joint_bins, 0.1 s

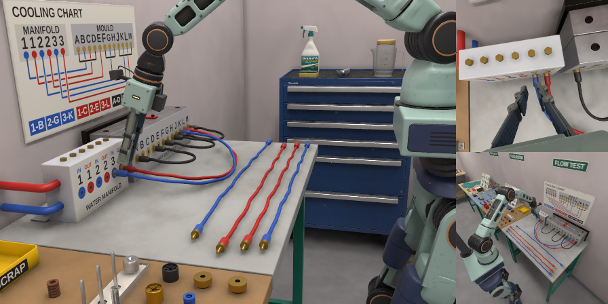R joints -18 51 -2 76 -5 33 13, 703 190 113, 35 4 -94, 14 -99 1, 23. Torso joints 433. Base. Camera 185 1081 398, 28 -92 -28, -96 -28 -3

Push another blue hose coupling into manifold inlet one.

133 122 137 140 126 122 112 43 128 128 128 128
